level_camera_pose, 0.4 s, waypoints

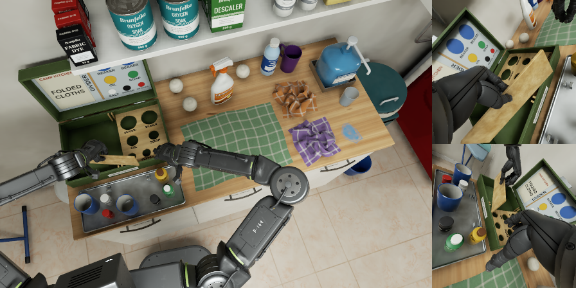R -158 988 319, 0 100 0, -88 0 47, 81, tips 13 -10 103, 18 89 104, 3 90 105, -11 90 102, -24 88 86. L -391 1000 347, 3 100 2, -26 2 -97, 0, tips 15 -32 104, 18 -45 106, 4 -43 105, -11 -40 102, -23 -40 91. Base. Camera 2077, 1 93 37, 100 -1 0
R461747330500600500412500547081t500500500i500500500m500500500r500500500l500500500 L402750337503600502474502403000t500500500i500500500m500500500r500500500l500500500 B500500500

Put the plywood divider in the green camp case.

L401751348505600502429505429000t497468482i498520490m500507496r501505497l501499500
